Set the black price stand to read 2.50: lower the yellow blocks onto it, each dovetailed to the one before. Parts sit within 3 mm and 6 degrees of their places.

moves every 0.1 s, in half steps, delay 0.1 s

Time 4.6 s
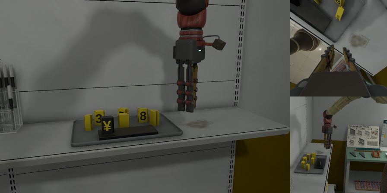C512 R532539414500600500559500581032e491416333

R498496523
R497498531
R497500527
R499498516
hold
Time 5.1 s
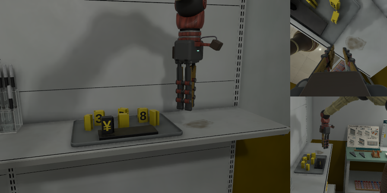C512 R532539420500600500559500581032e491421337

hold
R497494496
R495496497
R482496499500494500500
R462496501500484500500
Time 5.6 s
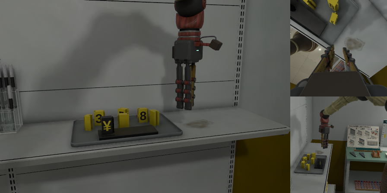C512 R532539420500600500559500581032e491420337

R425496503500468500500
R389496505500454500500
R355494507500440500500
R337494508500432500500
R347498509500434500500
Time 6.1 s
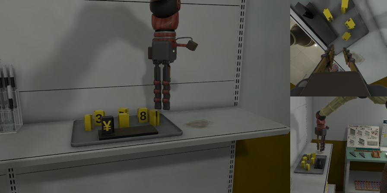C512 R511539422500600500530500595032e480415337

R371502506500444500500
R411504503500460500500
R445504501500476502500
R477502498500488502500
R493498497
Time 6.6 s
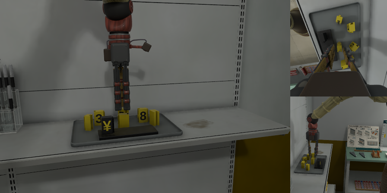C512 R482540425501600500487500599032e465412339

R500496498
hold
hold
R498504498
R500514500
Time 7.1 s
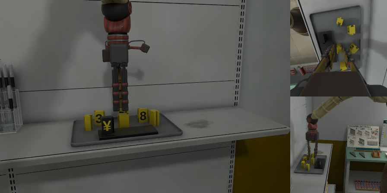C512 R481541425500600500485500599032e465412339

R500524500
R500526500
R500524498
R499516496
R497508496
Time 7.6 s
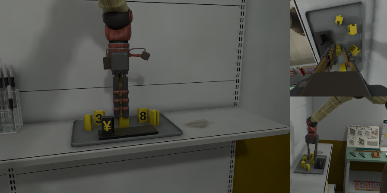C512 R482547426500600500485500599032e465417341

hold
hold
R499496496500500500485
hold
hold
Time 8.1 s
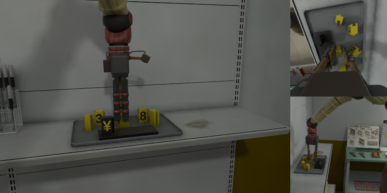C512 R481548425500600500485500599032e465417342

hold
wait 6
R497496496
hold
hold
R497486494500510500500
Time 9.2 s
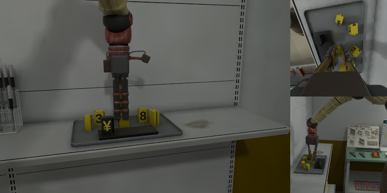C512 R481548425500600500485500599020e465417342

R499472494500522500500
R498446490502542500500
R500428486500560500500
R499426482500582500500
R500440480498598500500
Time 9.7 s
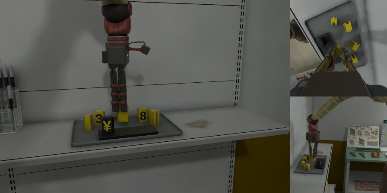C512 R481540424500600501513499599020e465411338

R500460480498608500500
R500480480500610502500
R500492480500612502500
R502496477500612500500
R502494477500612500500
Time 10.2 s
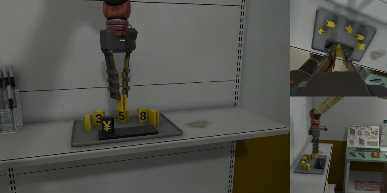C512 R482531419500600500592500539020e464403332

R500494478500612500500
R500494478500614502500
R500496478500614502500
R502498479500612502500
R500496480500606500500
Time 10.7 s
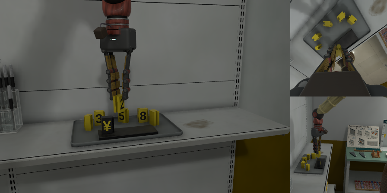C512 R482531414500600500582500443020e465401329

R501496482500592500500
R499496484500574500500
R498496488500552500500
R499496492500532500500
R499496496500514500500
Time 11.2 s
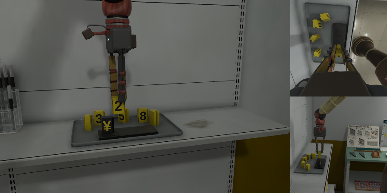C512 R483531410501600500529500404020e465399327

R499496496
R497496496500502500500
R497496496
hold
hold
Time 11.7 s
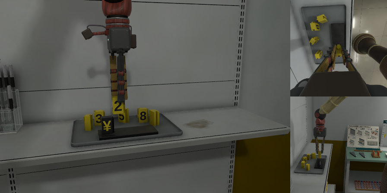C512 R483531410501600500525500403020e465399327

R496496499
R494498499
R494500499
R497502496
R499504496
R499506496
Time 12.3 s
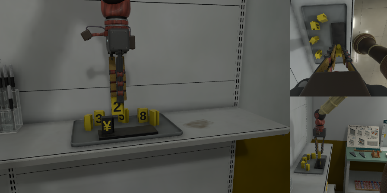C512 R482532410501600500525500403020e464400328

R497506496
R497506496
hold
hold
hold
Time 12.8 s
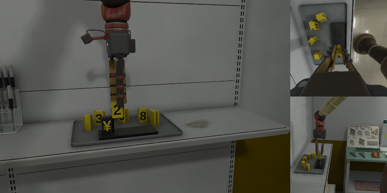C512 R482534410501600500525500403020e465401329

R497506496
R497516496
R497530496
R497536496
R497534496
R497528496
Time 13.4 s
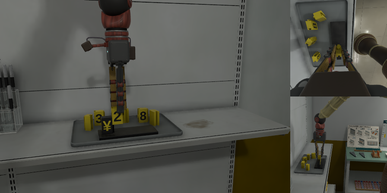C512 R482541410501600500525500403020e465405332

R497518496
R497510496500500500510
R497502496500500500509
hold
hold
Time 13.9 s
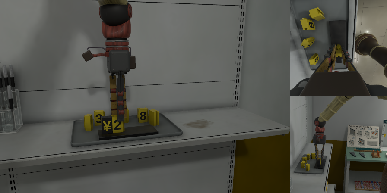C512 R482545410501600500525500403020e465407333

hold
hold
R500496498
hold
hold
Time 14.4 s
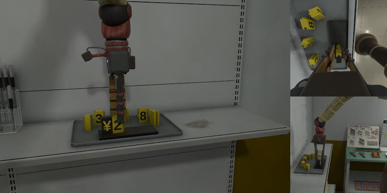C512 R482545410501600500525500403029e465407333

hold
R497486496500500500503
R497476496500498500500
R496464499500492500500
R490462500500482500500
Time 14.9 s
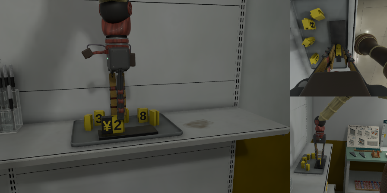C512 R482543410500600500526500403029e465406332

R483472505500462500500
R475486508500440500500
R466496512500416500500
R458496515500398500500
R454498516500388498500
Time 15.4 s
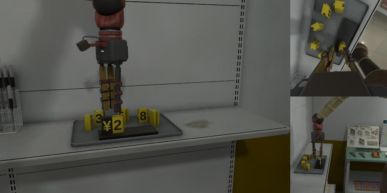C512 R476539413500600500570500428032e463404331

R454496514500386500500
R454496514500384500500
R456496516500382500500
R454496516500382500500
R454498516500384500500
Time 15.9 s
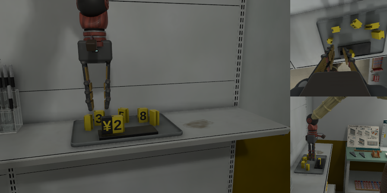C512 R465539418501600499597499523032e457406334

R454496516502386500500
R458496515502390502500
R464498512500402502500
R471502509500420500500
R481504505500446500500
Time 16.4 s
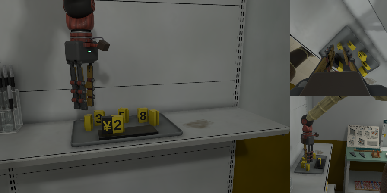C512 R454539423500600499532500595032e451409337

R486504502500466500500
R494502499500484500500
hold
hold
hold
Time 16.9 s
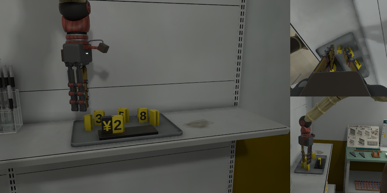C512 R452540423501600499517500599032e450410338

hold
R502498498
hold
hold
R502496498
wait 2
R502506498
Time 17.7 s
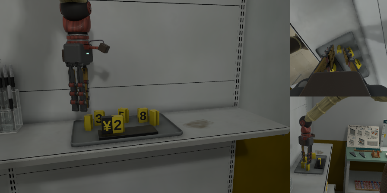C512 R452540423501600499517500599032e450410338

R504516499
R504526497
R502528500
R502526498
R502520498
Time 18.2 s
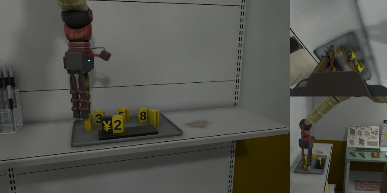C512 R453546424501600499517501599032e450413340

hold
R499500496
R500496498
R500498498502500500485
hold
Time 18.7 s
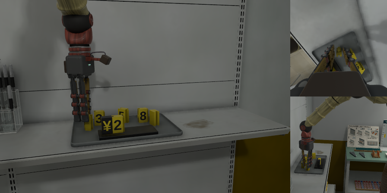C512 R453549424501600499517500599032e450415341

hold
hold
hold
hold
hold
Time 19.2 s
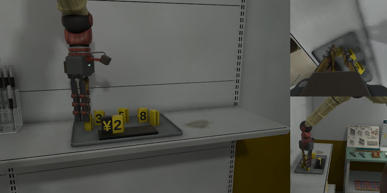C512 R453549424501600500517500599020e450414341

hold
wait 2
R503486495500510500500
R509470494500522500500
R521446492500542500500
R530430489500562502500
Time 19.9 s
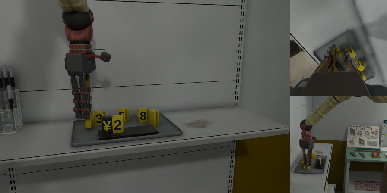C512 R454545423501600500527500596020e451413340

R540428485500584502500
R548438483498602500500
R554462482498612500500
R554482482498614500500
R553494480498616500500
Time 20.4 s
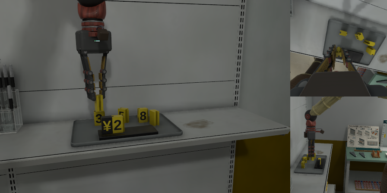C512 R467532419500600500594500535020e457404333

R554494482500616498500
R553496480500616498500
R553496480500616500500
R551496481500614500500
R549496481500610498500
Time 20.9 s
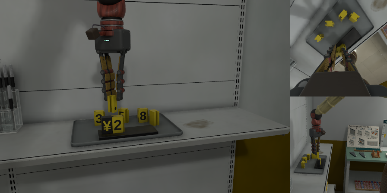C512 R481531415500600499578500437020e464402330

R542496483500594498500
R534496486500576500500
R523496490500554500500
R513496494500534498500
R505496495500516498500
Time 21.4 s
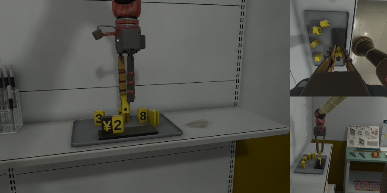C512 R489532412500600499529499404020e468402329

R499496496
hold
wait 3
R495496497
hold
hold
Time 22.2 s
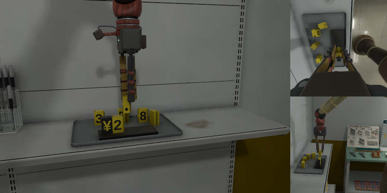C512 R489532412501600499525499403020e468402329

hold
R500498498
R498502498
R497506496
R497508496
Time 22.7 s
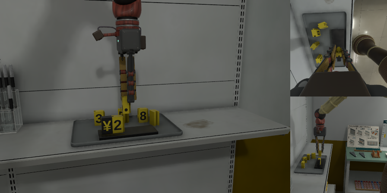C512 R489533412501600499525499403020e468403330

R497506496
R497504496
R497502496
hold
hold
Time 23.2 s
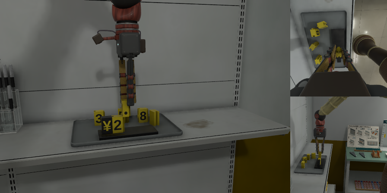C512 R489534412501600499525499403020e468404330

hold
R499506496
R499516496
R497530496
R498536498
R498534498
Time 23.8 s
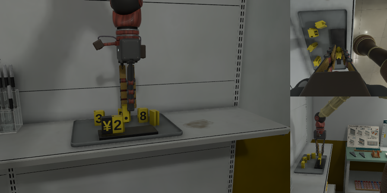C512 R489539412501600498525498403020e468406332

R497526496
R497518496
R497510496500500500509
hold
R497498496
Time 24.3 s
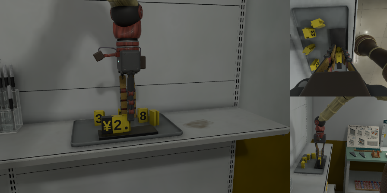C512 R489546412501600498525498403020e469410334

hold
hold
hold
hold
hold
R500484498502500500503
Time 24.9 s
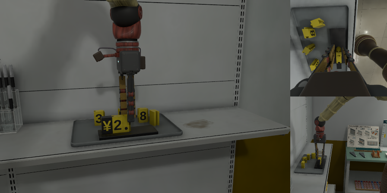C512 R489546412501600498525498403029e469410334

R498472498
R496462503500504500500
R494462511500512500500
R489474543502534502500
R483488574502558502500
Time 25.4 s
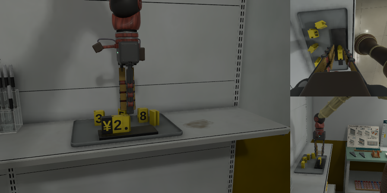C512 R488538416500600500515500401032e468408334

R475500602502580502500
R473502614502588502500
R477502589502572502500
R485502553504548501500
R491496520504524499500
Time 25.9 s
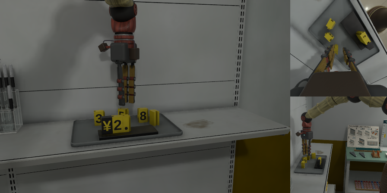C512 R483540440499600500454500411032e466423346

R496494501
hold
hold
hold
hold
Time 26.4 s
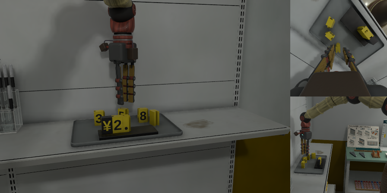C512 R483540441500600501451501413032e466424347

R498496498
R498496498
hold
hold
R499506496
R500518498
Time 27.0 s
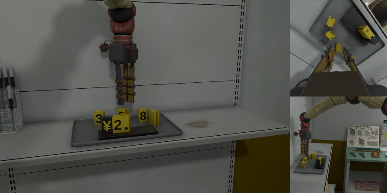C512 R483540441500600501451501413032e466425347

R500528498
R500528498
R500524498502500500500
R499520496
R497510494
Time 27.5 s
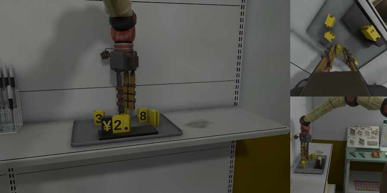C512 R484547442500600501451501413032e466429348

hold
hold
R499496496500500500485
hold
hold
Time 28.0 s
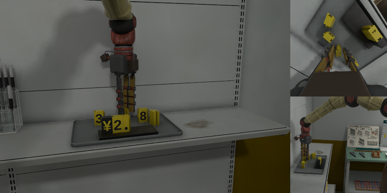C512 R483549441500600501451501413032e467429349

R498496498
hold
hold
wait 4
R499494494
hold
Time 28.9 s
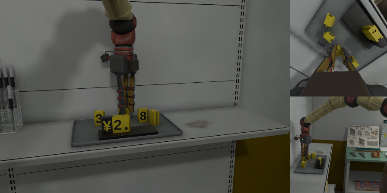C512 R483549441500600501451501413020e466429349

hold
R497496496
hold
R497494496
R501482492500496500500
R503464483500488500500
